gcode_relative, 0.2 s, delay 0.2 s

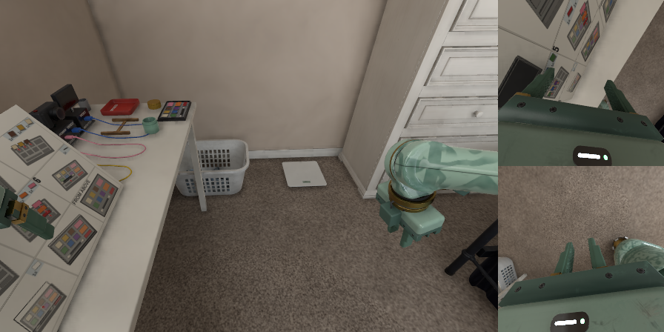R 428 -411 54, -2 -27 -96, -100 1 2, 28. L 503 282 180, 30 2 -95, 6 -100 -1, 95. Base. Camera 212 -21 488, 76 -19 -62, -25 -97 0

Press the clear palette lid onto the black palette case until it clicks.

M100 (base) -1.7 3.5 -0.3
